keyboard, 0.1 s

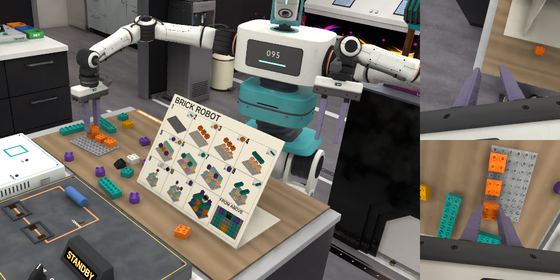R -390 692 1454, 0 100 0, -60 0 -80, 31. L 367 521 1116, -13 94 -32, -92 0 38, 40. Base. Camera 748, 3 44 90, 100 -6 0

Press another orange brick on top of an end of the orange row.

R> f4 x16
